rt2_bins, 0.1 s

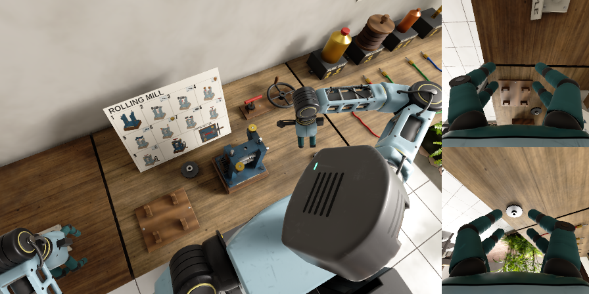R 290 -281 173, -19 -30 -93, 86 -51 -1, 39, tips 19 -28 131, 19 28 131, -19 28 131, -19 -28 131. L 268 533 201, 0 0 -100, 100 1 0, 61, tips 19 39 131, 19 -39 131, -19 -39 131, -19 39 131. Base. Camera 104 183 915, 35 -21 -91, -44 -90 4

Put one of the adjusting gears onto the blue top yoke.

0 119 116 119 127 130 92 165 128 128 128 128 128 128 128 128 128 128 128 128 128 128 128 128 128 128 114 128 128 128 128 128 128 128 128 128 128 128 128 128 128 128
